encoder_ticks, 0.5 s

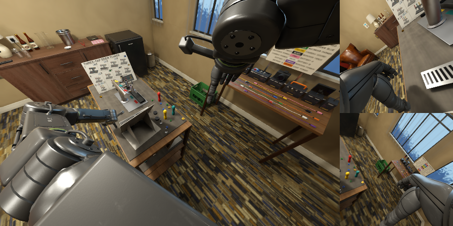R joints 149 9 -111 110 106 -67 94, 408 57 569, 0 0 -100, 100 0 0, 81, tips 13 -10 103, 18 89 104, 3 90 105, -11 90 102, -24 88 86. L joints 18 77 -66 78 36 -53 124, 313 633 83, 0 0 -100, -1 -100 0, 67, tips 12 1 105, 18 -78 106, 3 -79 105, -11 -79 102, -23 -78 91. Torso joints 929. Base. Camera 119 40 774, 56 32 -77, 49 -87 0
3743,2148,781,3301,3253,1288,3117,81,13,-10,103,18,89,104,3,90,105,-11,90,102,-24,88,86,2248,2924,1299,2934,2453,1445,3461,67,12,1,105,18,-78,106,3,-79,105,-11,-79,102,-23,-78,91,929,0,0,2048

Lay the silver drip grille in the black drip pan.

3743,2150,780,3301,3252,1289,3116,81,13,-10,103,18,89,104,3,90,105,-11,90,102,-24,88,86,2248,2924,1299,2936,2452,1443,3462,67,12,1,105,18,-79,106,3,-80,105,-11,-79,102,-23,-80,90,929,-54,69,1893
